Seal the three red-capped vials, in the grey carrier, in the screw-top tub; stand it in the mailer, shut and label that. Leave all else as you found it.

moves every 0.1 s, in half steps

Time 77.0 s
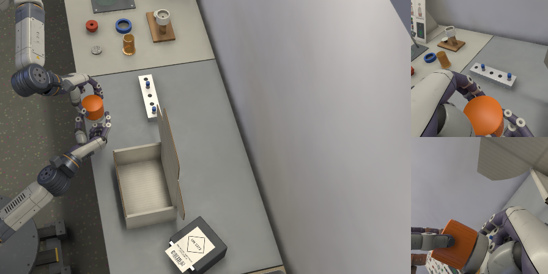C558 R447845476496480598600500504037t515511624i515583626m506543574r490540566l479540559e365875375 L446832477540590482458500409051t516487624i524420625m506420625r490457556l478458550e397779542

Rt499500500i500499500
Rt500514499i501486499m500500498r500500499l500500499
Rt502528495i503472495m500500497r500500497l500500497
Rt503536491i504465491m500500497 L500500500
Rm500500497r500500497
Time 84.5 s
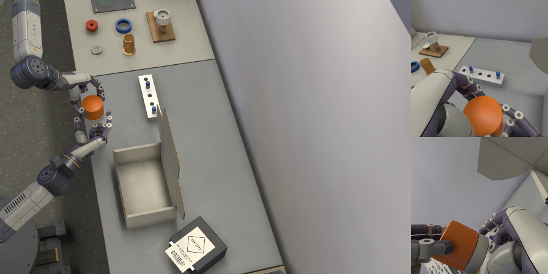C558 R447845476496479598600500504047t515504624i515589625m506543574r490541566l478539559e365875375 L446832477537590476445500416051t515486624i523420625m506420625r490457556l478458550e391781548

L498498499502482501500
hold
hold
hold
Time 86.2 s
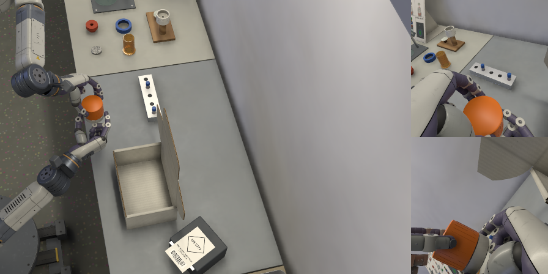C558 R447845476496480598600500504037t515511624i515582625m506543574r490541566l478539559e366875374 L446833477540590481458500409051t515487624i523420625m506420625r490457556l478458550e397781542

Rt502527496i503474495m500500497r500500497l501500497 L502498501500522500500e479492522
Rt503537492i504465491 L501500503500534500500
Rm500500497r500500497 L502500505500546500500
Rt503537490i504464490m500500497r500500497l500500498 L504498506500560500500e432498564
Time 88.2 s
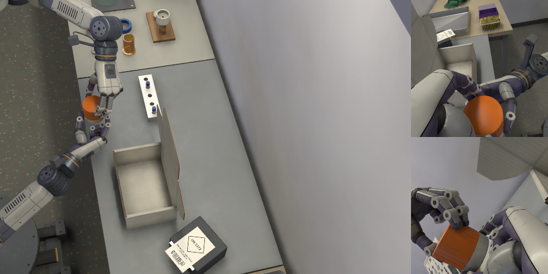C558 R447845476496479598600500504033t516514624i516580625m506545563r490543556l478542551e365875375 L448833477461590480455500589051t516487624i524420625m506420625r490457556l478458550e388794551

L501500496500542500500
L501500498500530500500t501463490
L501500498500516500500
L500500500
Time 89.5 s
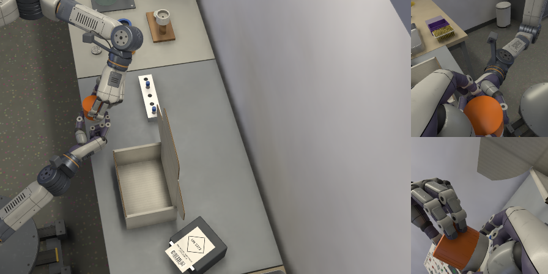C558 R447845476496480598600500504033t516514624i516580625m506545563r490543556l478542551e365875375 L448833477456590497494500600051t516487624i524420625m506420625r490457556l478458550e400794539

L500500496500548500500e535494447
L500500496502548501500
L500500496502544501500
L500500496500536500500
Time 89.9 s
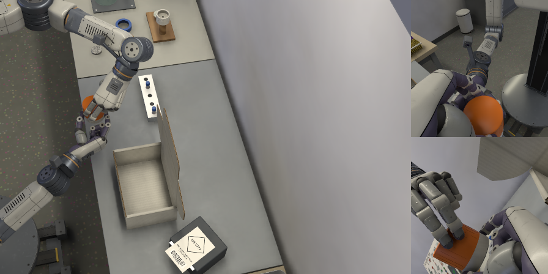C558 R447845476497480598600500503033t516514624i516580625m506545563r490543556l478542551e365875375 L448833477458590513531500595051t517487624i523420625m506420625r490457556l478458550e407793528

L499500497500528500500
L498498499500520500500
L500498500500512500500t497463490
hold
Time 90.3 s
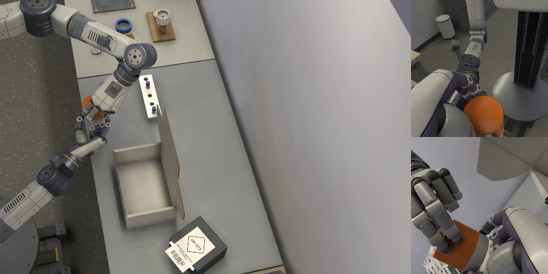C558 R447845476497479598600500503033t516514624i516580625m506545563r490543556l478542551e365875375 L448833477460590519544500590051t517487624i523420625m506420625r490457556l478458550e409793524

hold
L500500500
hold
Rt501519497i501480497
Rt501500500i500499500 Lt496463489m501519495
R499500497t500498500i500502500
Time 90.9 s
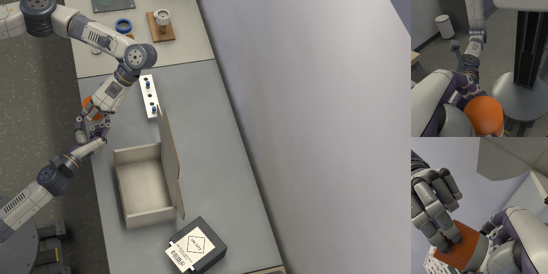C558 R447845476497479598600500503036t516512625i516581625m506545563r490543556l478542551e365875375 L448833477460590519544500590051t515487624i523420625m507420625r490457556l478458550e409793524

Rt500496500i501504500
R500498500t499489499i500510500m500499503r500499502l500499501
Rt499487499i499514500m500499506r500497503l501498505 Lt504463490i498516497
Rt499492500i499510500m500500507r500498506l500499503
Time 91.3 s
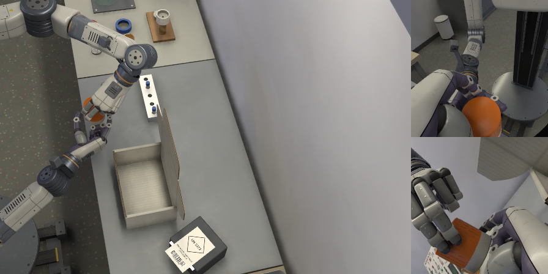C558 R447845476496480598600500504052t515501624i516594626m506543567r490540558l478541554e365875374 L448833477461590519544500590051t508486623i524421625m508419625r490457556l478458550e409793524

Rt499498500i499501500m500500506r500499504l501498505 Lt508463491
Ri500496500m500500506r500500503l500499504
R501500498t500502500r500500502 Lt509463490
Ri500498500r500500502l500500502
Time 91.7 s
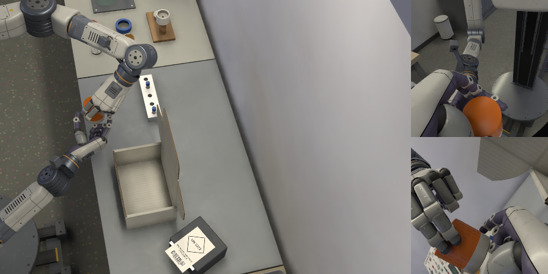C558 R447845476496480598600500504051t515502624i515592625m506544574r490540563l478539558e366875374 L448833477461590519545500590051t511487624i524421625m508419625r490457556l478458550e409793524

R499500497r500500502
R500502494r500500502l501500501
R500502489r500500502 Lt507463490i498517497m498520494
R500504477 L504500495500494500500
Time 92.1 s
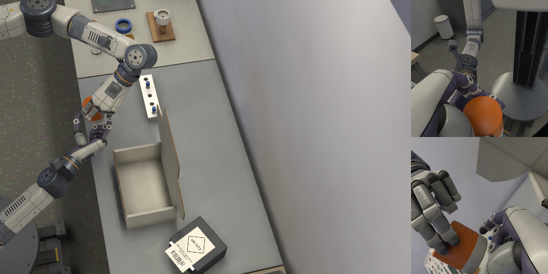C558 R447845474496480598600500504050t515502624i515591625m506544574r490540565l479539559e366875372 L448833477461590519544500590051t514487624i524421625m507420625r490457556l478458550e409793524

R502510456e520490433 L510500487500484500500e499494502
R504512433e511488423 L519500473500468500500
R508508417498500499500e482490442 L525500463500454500500
R512496413494498500500t500513500i500488500e483488444 L530502456500444500500
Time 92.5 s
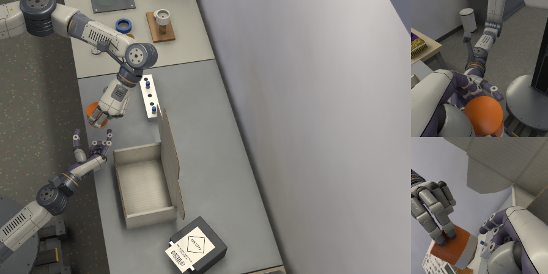C558 R448847460496481598600500504050t515502624i515591626m506544574r490540566l479539559e366873360 L452833470457590509520500598051t516487624i524421625m506420625r490457556l478458550e409793524

R518480415488498498500e505480431 L531500454500442500500
R524470417484498498500t500512500i500489500e520474426 L531500452500440500500
R525466420484496498500t500510500i500488500e522472433 L531502452500442500500
R526464422482496497500t500509500i500488500 L531502454501440498500
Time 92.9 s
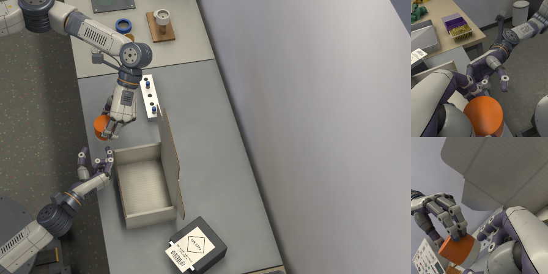C558 R452843445494490599600499506029t515516624i515577626m506544574r490540566l479539559e368868346 L458833461456590493484500599051t516487624i524421625m506420625r490457556l478458550e407793528

R526462422482498497500t500509500i500495500 L531502454499440497500
R530464422481498499500t500504500i500497500 L529500453499440497500
R535468421481498499500t501506499i501490498m500500499l500500499 L530502451500440500500e492482516
R539472423482496497500t500503500i500496500m500500501l500499500 L531502452500440500500e496472511
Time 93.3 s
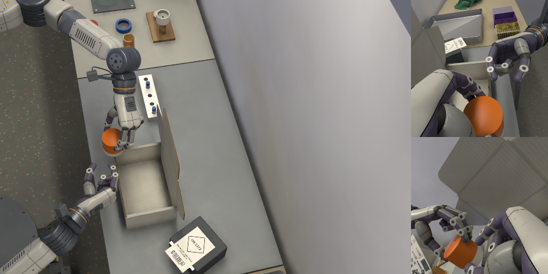C558 R459835426492506600600499508014t515525624i516565625m506544573r490540566l479539559e374860332 L465834449464590474440499580051t516487624i524421625m506420625r490457556l478458550e405792532

R543476422482496497500t501509498i501490498m500500499l500500499 L533502455500440500500e499464502
R546480426482498497500t501520494i502482494m500500497r500500497l500500498 L536500458499442497500
R550484427482498497500t499499500i499503500m500500501r500500501l500500501 L537502461499442497500
R555486431482498497500t499493502m500500502l500500501 L540502464500440500500t502462490
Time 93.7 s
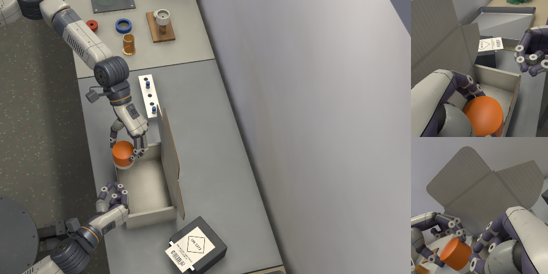C558 R469832411490519598599498510001t515535622i516558623m506543573r490540565l479539559e380850322 L473834440479590462413500548051t516487624i524421625m506420625r490457556l478458550e405784531

R559490431481498499500m500500502r500500502 L543502465500440500500e514420452
R561494431481498499500 L545502466500440500500
R561496431482496497500 L545504468500442500500
R562498434482496497500 L540502475500448500500e517468440
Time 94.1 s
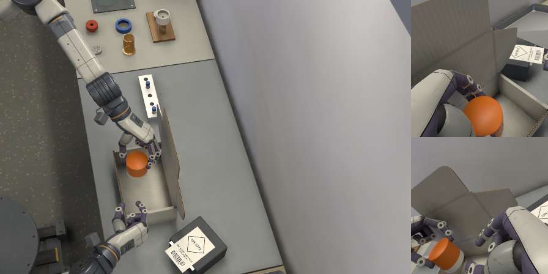C558 R481831397488532594599498513014t515526624i515567625m506544574r490540566l479539559e389843319 L483835433496590457400500510051t515487624i524421625m506420625r490457556l478458550e408769519

R561498438482498497500 L532500483500460500500e514494458
R562498438481498499500 L521500489498474499500e510502474
R561496436481498499500
R565496442479498498500 L501500498500496500500
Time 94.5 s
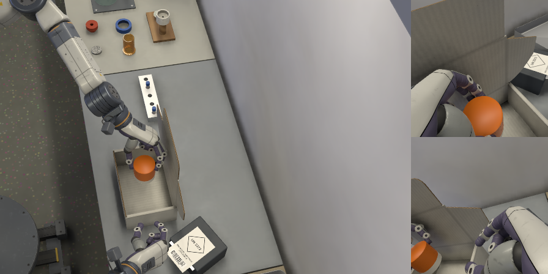C558 R494831383487544589599499515014t515526624i515567625m506544574r490540566l479539559e398837319 L487835431503590456400500494051t515487624i524421625m506420625r490457556l478458550e410768513

R572496457478498496500
R579496485478498496500
R581498518479498498500
R572498536481498499500
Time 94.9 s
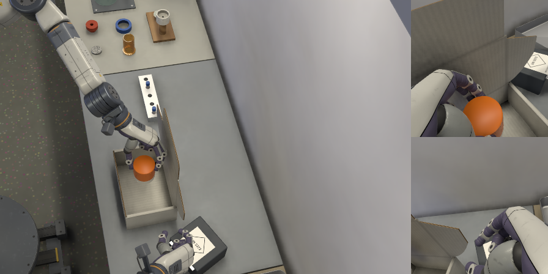C558 R510831382486557581598500518014t515526624i515567625m506544574r490540566l479539559e413830326 L487835431503590456400500494051t515487624i524421625m506420625r490457556l478458550e410768513

R556498537486500499500
R533498526490500498500
hold
hold
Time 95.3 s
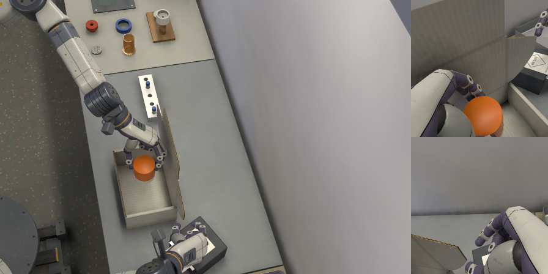C558 R516831386485562577598500518014t515526624i515567625m506544574r490540566l479539559e422826333 L487835431503590456400500494051t515487624i524421625m506420625r490457556l478458550e410768513

hold
hold
L499520502
L500542500
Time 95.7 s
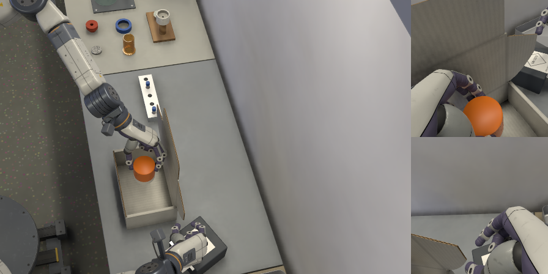C558 R516831386486562577598500518014t515526624i515567625m506544574r490540566l479539559e421827333 L487836431503590456400500494051t515487624i524421625m506420625r490457556l478458550e411768513

L500564500
L502572501
L500578500e510564502
L500572500e507564503
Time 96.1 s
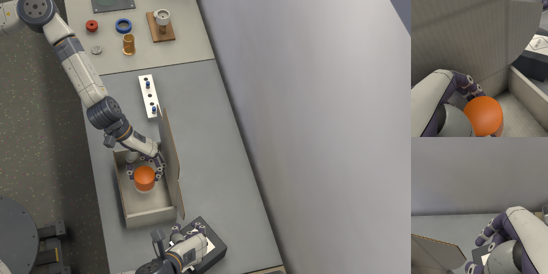C558 R516831386486562577598500518014t515526624i515567625m506544574r490540566l479539559e421827333 L487853431503590456400500494051t515487624i524421625m506420625r490457556l478458550e413778512

L500558500
L500538500
R500500500 L498526499
L500518500t501471494i499513499m500514497
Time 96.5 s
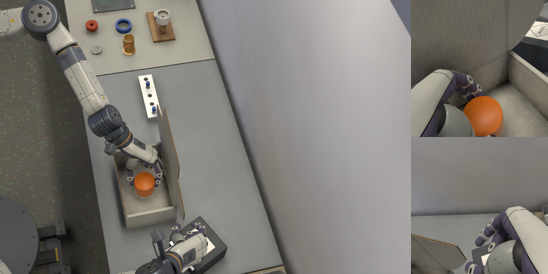C558 R516831386486562577598500518014t515526624i515567625m506544574r490540566l479539559e421827333 L487861431503590456400500494051t515487624i524421625m506420625r490457556l478458550e413787512

L500510500t500490499i499504500m500505499
L500504500t500501500i500499500m500499500
Lt500503500i500497500m500497500
Lt501505500i500495500m500495500
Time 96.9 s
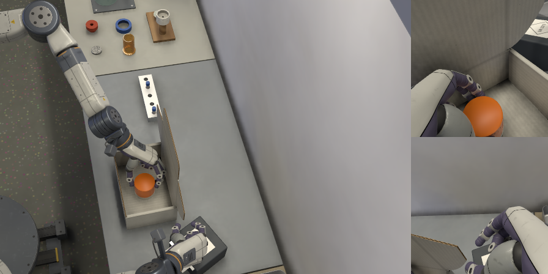C558 R516831386486562577598500518014t515526624i515567625m506544574r490540566l479539559e422827333 L487862431503590456400500494056t515490624i524419626m506418625r490457556l478458550e414788512

Lt500511500i500488500m500488500r500502503l500501503
Lt500508500i500492500m500492500r500503504
Lt500503500i500497500m500497500r500502506l501502506
Lm500501500l501501503
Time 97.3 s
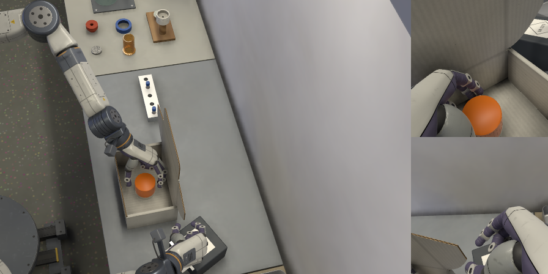C558 R516831386486562577598500518014t515526624i515567625m506544574r490540566l479539559e422827333 L487862431503590456400500494073t515498624i524410626m506410625r490460561l478460555e414788512

Lt500498500r500500502l500500502
Lr500500502l500500502
Lr500500502
hold
Lr500500502l500500502
L500490500r500500502
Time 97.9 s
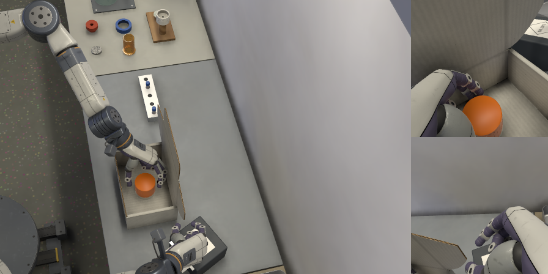C558 R516831386486562577598500518014t515526624i515567625m506544574r490540566l479539559e422827333 L487862431503590456400500494071t515496624i524411626m506410625r490460565l478460558e414788512

L500474500
L499450502e495462507
L496430505l501501501e492446510
L489418513
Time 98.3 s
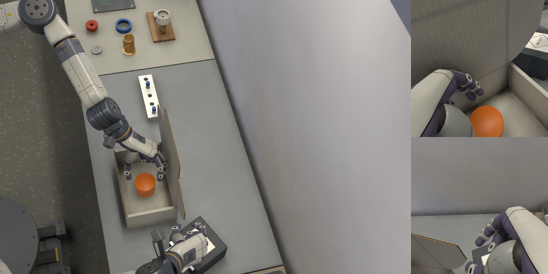C558 R516831386486562577598500518014t515526624i515567625m506544574r490540566l479539559e421827333 L486850432503590456400500494070t515496624i524411626m506411625r490460566l479461560e413781513

L477420521
L475432525
L479450520
L489470513e489474513
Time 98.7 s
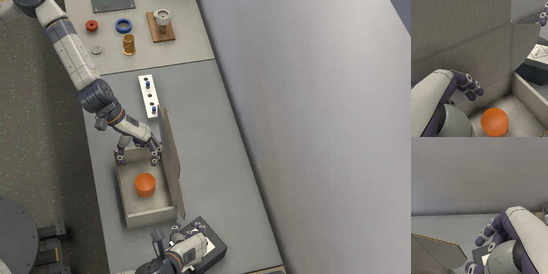C558 R516831386486562577598500518014t515526624i515567625m506544574r490540566l479539559e422827333 L482838436503590456400500494070t515496624i524411626m506411625r490460566l479461560e409772520

hold
hold
L500502500
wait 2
Lt500501500i499497500m500506499
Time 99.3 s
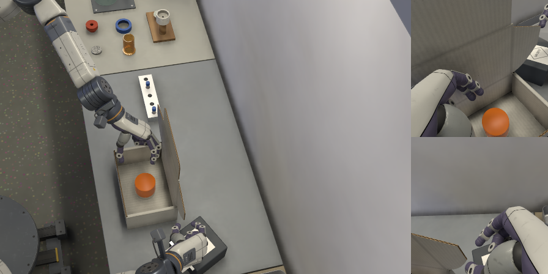C558 R516831386486562577598500518014t515526624i515567625m506544574r490540566l479539559e422827333 L482837437503590456400500494070t515496624i524411626m506411625r490460566l479461560e408770521

Lt500506500i497492500m499522491
Lt500512500i494487499m499541469
Lt500514499i494488498m500538455
Lt500510499i494492498m501522460
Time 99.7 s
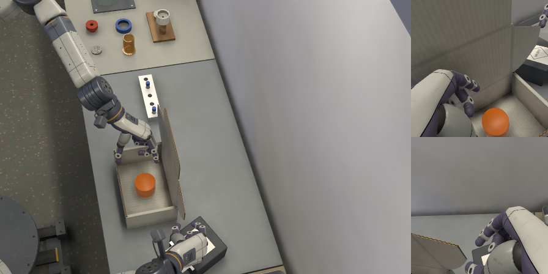C558 R516831386486562577598500518014t515526624i515567625m506544574r490540566l479539559e422827333 L482837437503590456400500494068t515507624i518398625m505450596r490460566l479461560e408770521

Li497496499
hold
hold
hold
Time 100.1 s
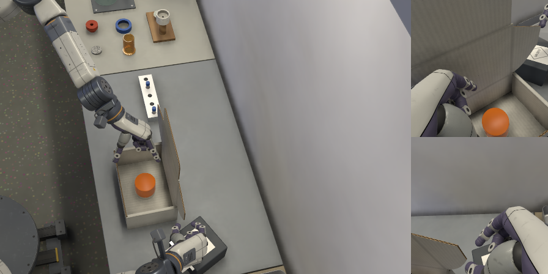C558 R516831386486562577598500518014t515526624i515567625m506544574r490540566l479539559e421827333 L482837437503590456400500494071t515512623i515395624m506457575r490460566l479461560e408770521

Le501532513
Le505564521
Le504582523
L500500500e502584516
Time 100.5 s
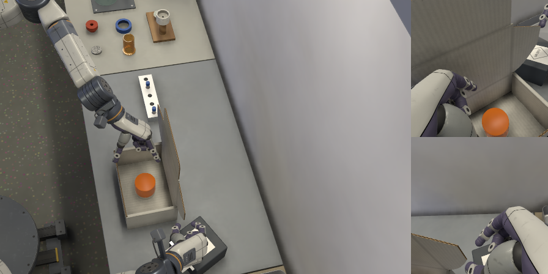C558 R516831386486562577598500518014t515526624i515567625m506544574r490540566l479539559e421826333 L482837437503590456400500494071t515512623i515395624m506457575r490460566l479461560e408780524

Re498502499 Le499588513
Le499582504
Le497584497
Le495586492
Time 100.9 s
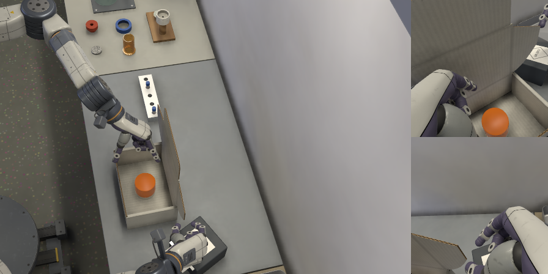C558 R516831386486562577598500518014t515526624i515567625m506544574r490540566l479539559e421827333 L481837437503590456400500494071t515512623i515395624m506457575r490460566l479461560e408798525

Le493584484
Le492582477
Le490580470
L500500500e490578464
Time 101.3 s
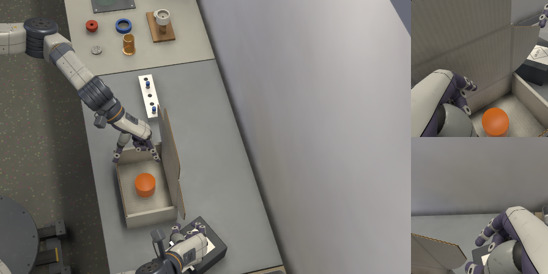C558 R516831386486562577598500518014t515526624i515567625m506544574r490540566l479539559e421826333 L481837437503590456400500494071t515512623i515395624m506457575r490460566l479461560e406815521

Le489572461
hold
Le496516488
L500500500
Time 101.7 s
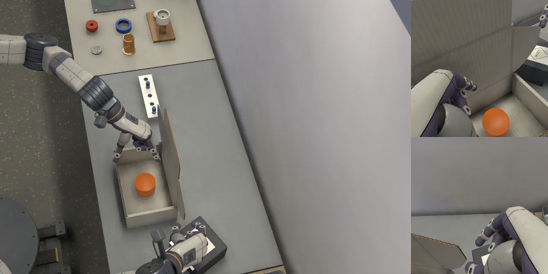C558 R516831386486562577598500518014t515526624i515567625m506544574r490540566l479539559e422827333 L482837437503590456400500494071t515512623i515395624m506457575r490460566l479461560e405824516

hold
hold
hold
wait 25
L500482506t500490501i500505501
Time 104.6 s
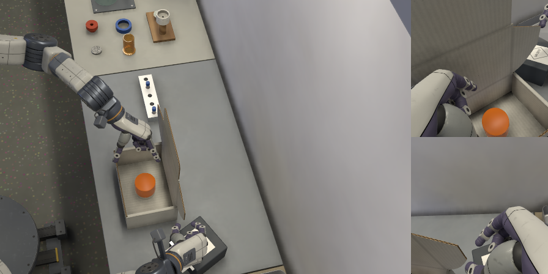C558 R516831386486562577598500518014t515526624i515567625m506544574r490540566l479539559e421826333 L482837437503590456400500494071t515512623i515395624m506457575r490460566l479461560e405824516

L499460514498498499500t500484501i500512501
L500436523494496498500t500485501i500512501
L498424527492496499500t500488500i500508499
L499414530492496499500t500487500i500509499
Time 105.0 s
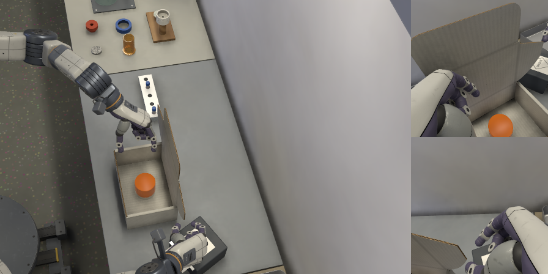C558 R516831386486562577598500518014t515526624i515567625m506544574r490540566l479539559e421826333 L481825441504588453400501492047t515495624i515409626m506457575r490460566l479461560e405820518

L499412530494496500500t500486500i500511500
L500414528494496500500t500488500i500513500
L499414530492496499500t500490500i500512500
L499414530492496499500t500492500i500512500e507456516
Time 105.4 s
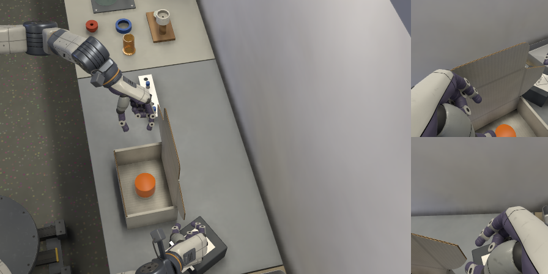C558 R516831386486562577598500518014t515526624i515567625m506544574r490540566l479539559e421826333 L481807446506586449401501489026t515481624i515423625m506457575r490460566l479461560e407813521

L499414530493496497500t500501500i500503500
L499416530494496498500t501489497i501513497m500500498r500500498l500499498
L499414530492496499500t500497500i500504500m500499500r499500500l500500499
L500416532492496499500m500500501r500500501
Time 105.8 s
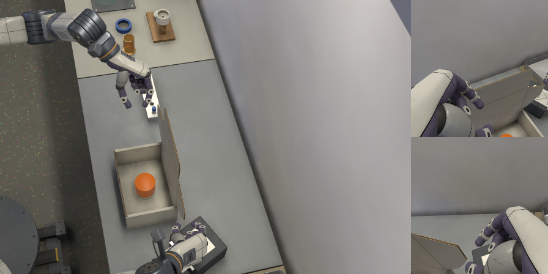C558 R516831386486562577598500518014t515526624i515567625m506544574r490540566l479539559e422827333 L481789453509583445401501486012t516472623i516435624m506457573r490460565l479461559e408803523

L501420537492496499500t500496500i500504500m500500501r500500501
L504428551492496499500t501480494i502520494m500500497r500500497l500499498
L507440565492496499500t499501500i499499500m500500499r499500500l500500501
L513460578492494499500m500500501r500500501l500500501
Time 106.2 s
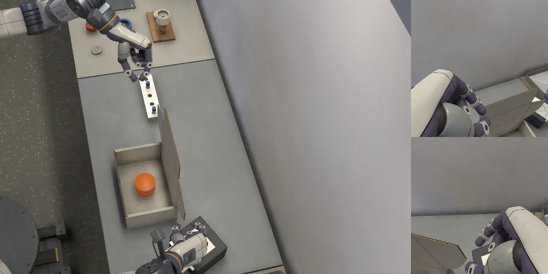C558 R516831386486562577598500518014t515526624i515567625m506544574r490540566l479539559e422827333 L482774462511579440401501483000t516462621i517445622m506456572r490460564l478461558e408796526

L516478586492494499500t499512503m500500502
L517500588491496496500
L519520584491496496500
L518546569490494498500
